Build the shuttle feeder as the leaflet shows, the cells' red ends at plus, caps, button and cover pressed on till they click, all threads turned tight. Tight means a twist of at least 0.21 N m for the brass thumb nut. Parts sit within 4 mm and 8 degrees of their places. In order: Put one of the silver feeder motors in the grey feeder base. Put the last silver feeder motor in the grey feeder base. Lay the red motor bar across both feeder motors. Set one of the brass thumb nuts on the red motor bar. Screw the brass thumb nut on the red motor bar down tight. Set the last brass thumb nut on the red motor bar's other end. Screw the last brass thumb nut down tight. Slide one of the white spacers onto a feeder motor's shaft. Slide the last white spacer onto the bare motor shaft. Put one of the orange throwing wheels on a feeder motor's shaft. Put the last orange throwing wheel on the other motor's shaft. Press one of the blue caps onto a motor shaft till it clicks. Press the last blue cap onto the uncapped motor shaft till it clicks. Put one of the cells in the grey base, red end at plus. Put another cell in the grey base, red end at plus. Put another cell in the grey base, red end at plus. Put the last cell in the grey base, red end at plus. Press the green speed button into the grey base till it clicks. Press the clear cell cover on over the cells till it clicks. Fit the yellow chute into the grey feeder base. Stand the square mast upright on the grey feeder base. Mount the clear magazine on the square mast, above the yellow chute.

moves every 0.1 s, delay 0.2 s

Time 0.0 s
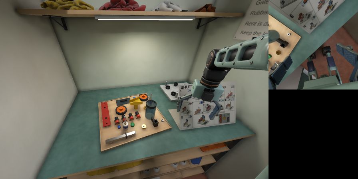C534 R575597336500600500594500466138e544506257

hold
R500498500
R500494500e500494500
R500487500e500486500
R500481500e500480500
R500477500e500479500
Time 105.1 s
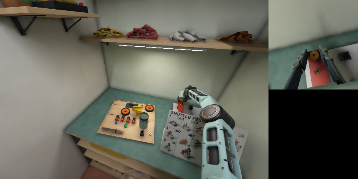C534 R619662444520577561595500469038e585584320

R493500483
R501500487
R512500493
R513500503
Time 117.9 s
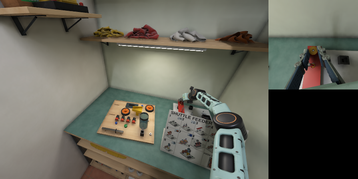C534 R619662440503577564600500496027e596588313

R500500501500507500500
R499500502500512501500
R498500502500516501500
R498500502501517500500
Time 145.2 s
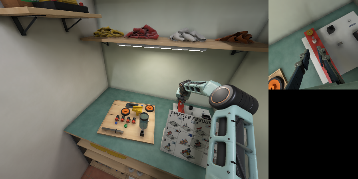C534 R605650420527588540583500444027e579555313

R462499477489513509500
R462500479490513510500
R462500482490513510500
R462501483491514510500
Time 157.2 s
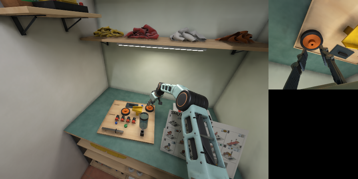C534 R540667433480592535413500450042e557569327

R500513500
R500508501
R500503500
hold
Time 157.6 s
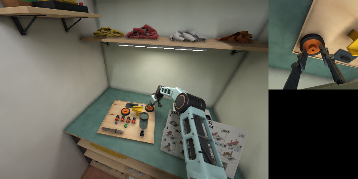C534 R540674433480592534413500450042e557573328

R500500500
hold
R500500500500500500460
R500500500500500500460
R500500500500500500460
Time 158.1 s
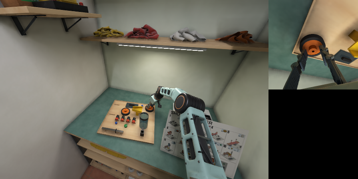C534 R540675433480592535413500450042e557574329

R500500500500500500464
hold
hold
hold
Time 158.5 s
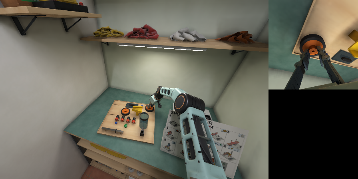C534 R540675433480592535413500450026e557574329

hold
R500490500
R501479500
R503464499
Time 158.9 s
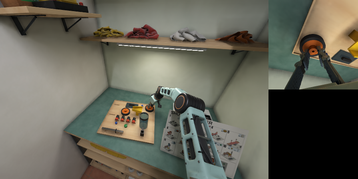C534 R540675433480592535413500450026e557574328

R505455497
R510448495e508470488
R516449493
R525454490
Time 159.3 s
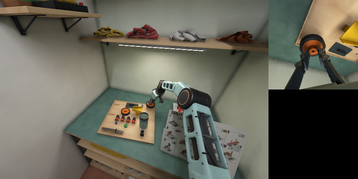C534 R541661432480591535413500450026e557565326

R532461486
R541469483
R546476481
R548484480
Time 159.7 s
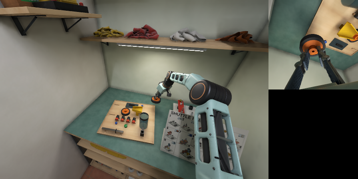C534 R554639427480591535413500450026e563553319

R549490479e527493482
R551494479
R550497479
R550500480
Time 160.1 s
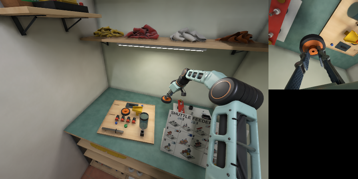C534 R575633418480591535413500450026e574546310

R550502480
R549507480
R541510483
R526513489
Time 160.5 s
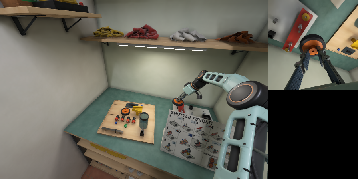C534 R597633408480592535413500450026e584546304

R515513494
R505508498
hold
hold
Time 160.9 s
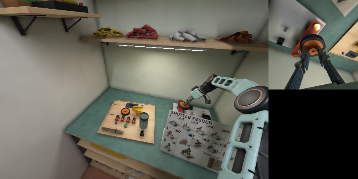C534 R607638404479591535413500450026e590549301

hold
R500504500e505503498
R500508499e505503498
R501509499501500500500
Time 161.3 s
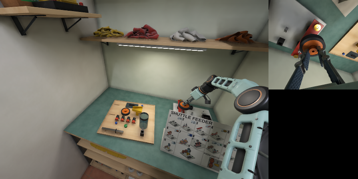C534 R607639404480592535413500450026e590550301

R500506500
R500504500
R500504500
R500503500
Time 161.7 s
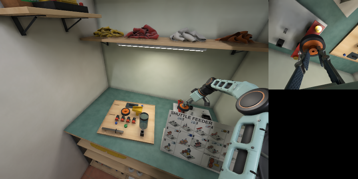C534 R607642404480591535413500450026e592551301

hold
hold
R500506500
R500514500
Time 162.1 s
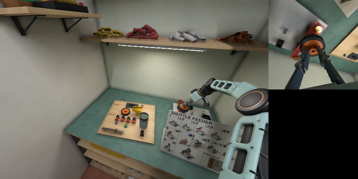C534 R607643404480591535413500450026e592551301

R500519500
R500519500
R500514499
R500509500500500500512
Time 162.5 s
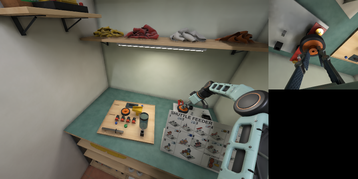C534 R607650404480591535413500450026e593554302

hold
R500500500
hold
hold
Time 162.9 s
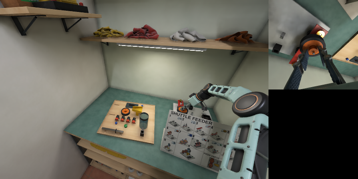C534 R607653404480591535413500450038e594556303

hold
R499492500
R497483500
R486478502
R473479504
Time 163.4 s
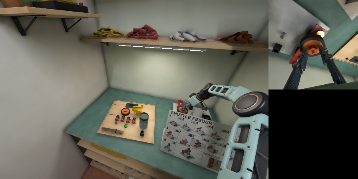C534 R607652404480591535413500450038e593555302

R459483506
R451488506501500501500e481481500
R446492507e481484501
R446494506501500501500e480486503
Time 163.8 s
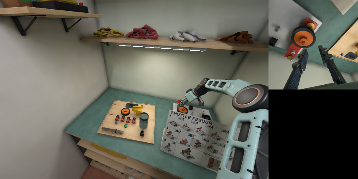C534 R597643405480591535413500450038e587547302

R445496507501500501500e478488504
R446498507501500501503
R446499507502500501500
R445499507502500501503
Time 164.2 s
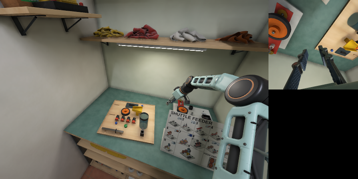C534 R573640409479590537413500450038e578540303

R446499507502500501500
R445501507502500502500
R446502507
R447502507502500501500e476501509
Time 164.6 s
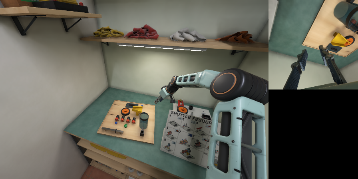C534 R549640412478589540413501450042e567537306

R445503507502499501503
R444505507502499501500
R445506507502500501500
R445508507502500501500
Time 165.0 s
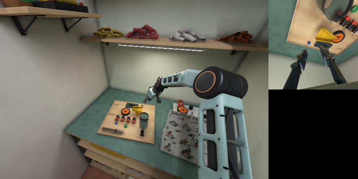C534 R528641415476588542413500450044e556537310

R447511507502500501500e460508509
R447515506502500501500e454510508
R450521506502500501500e456515508
R455528506e460521509
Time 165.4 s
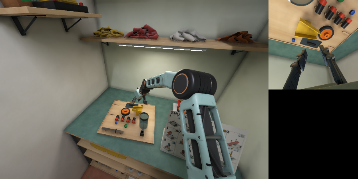C534 R501645418475586544413500450045e540540315

R466534505e470525510
R476538503
R489531501
R496521500501500501500
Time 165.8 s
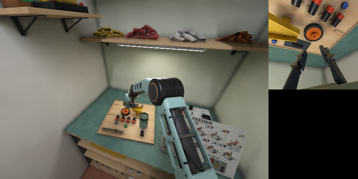C534 R482656421474586545413500450045e523549319

R500510500
hold
hold
R500500500
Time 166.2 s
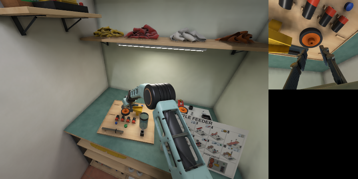C534 R479666422474585546413500450045e521556322

R500501500
R500507500
R499513500
R500517500
R500517500
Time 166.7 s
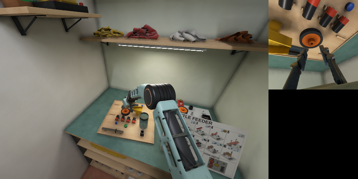C534 R479667422474585546413500450045e521556322

R500513500
R500507500
R500503500
hold
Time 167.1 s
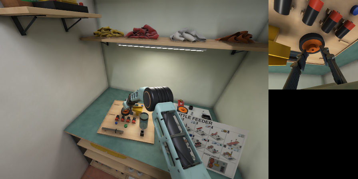C534 R479674422473585546413500450045e520561324

hold
R500500500500500500460
R500500500500500500460
R500500500500500500460
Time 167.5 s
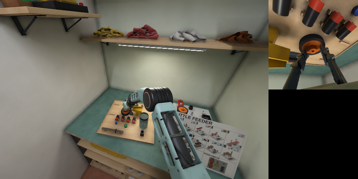C534 R479675422473585546413500450045e520561324

R500500500500500500462
hold
hold
hold
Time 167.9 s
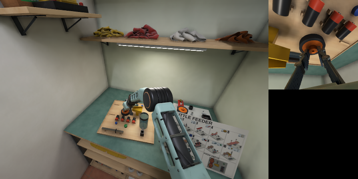C534 R479675422473585546413500450027e520561324

hold
R500490500
R501479500
R502465500
R504456500
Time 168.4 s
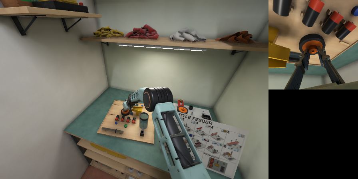C534 R479674421473585546413500450027e521560324

R507450500500502500500
R511447501500503500500
R518448501499504500500
R524452502499505500500
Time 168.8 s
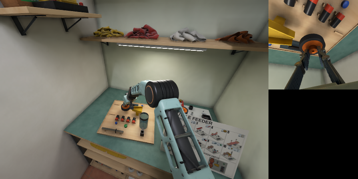C534 R481656422474585546413500451027e521549318

R531456503500505500500e514478486
R536461503500505499500e517480487
R542466503500505500500
R545472503500506500500
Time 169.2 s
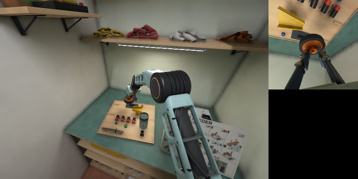C534 R491635422477585548410500457027e525538311

R549477504500506500500
R552482504500506500500
R552486504500506500500
R554488504500507500500
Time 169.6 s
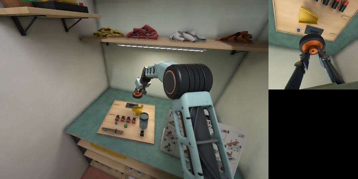C534 R511622423482585549406500465027e533532307

R554490504500507499500
R554493505500507499500
R554495505500507500500
R555497504500506500500
